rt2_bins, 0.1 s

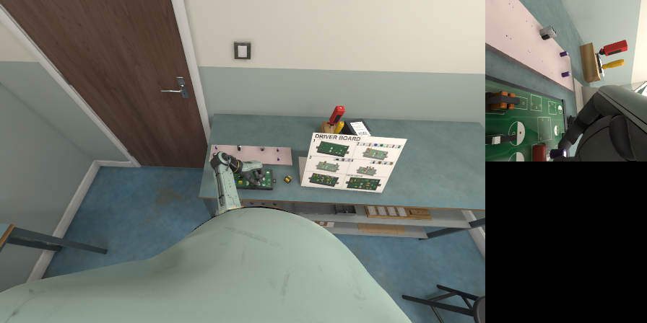R 547 38 60, -28 -49 -82, 82 -57 6, 1, tips 19 41 148, 22 68 150, 8 54 76, -13 52 68. Base. Camera 98 16 936, 52 12 -84, 23 -97 0

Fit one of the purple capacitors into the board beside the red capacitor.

0 127 128 127 128 128 128 255 128 128 128 128 128 128 128 128 128 128 128 128 128 128 128
